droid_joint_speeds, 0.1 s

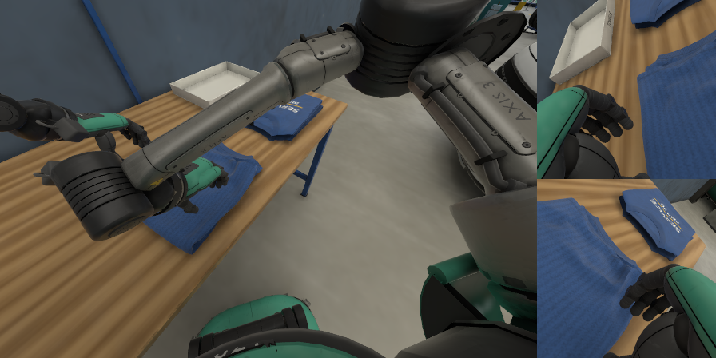R joints 118 4 -105 115 -108 102 -43, 393 51 118, 8 -4 -100, 88 -46 9, 50, tips 15 14 125, 21 79 125, 4 79 125, -12 80 122, -28 82 109. L joints 43 45 -21 109 59 -77 0, 557 205 119, 8 -5 -100, -84 53 -9, 49, tips 15 -15 124, 21 -79 125, 4 -79 125, -12 -80 122, -27 -82 109. Torso joints 206. Base. Head -15 42. Camera 153 -22 448, 59 -19 -78, -26 -97 4

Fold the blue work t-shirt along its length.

[-0.37, -0.39, 0.09, -0.14, -0.20, 0.35, 0.15, 0.48, 0.000, 0.000, 0.000, 0.000, 0.000, 0.000, 0.000, 0.000, 0.000, 0.000, 0.000, 0.000, 0.000, 0.000, 0.000, -0.66, 0.37, 0.46, 0.21, 0.34, 0.35, -0.25, 0.48, 0.000, 0.000, 0.000, 0.000, 0.000, 0.000, 0.000, 0.000, 0.000, 0.000, 0.000, 0.000, 0.000, 0.000, 0.000, 0.007, 0.000, 0.000, 0.00, 0.00, 0.00]
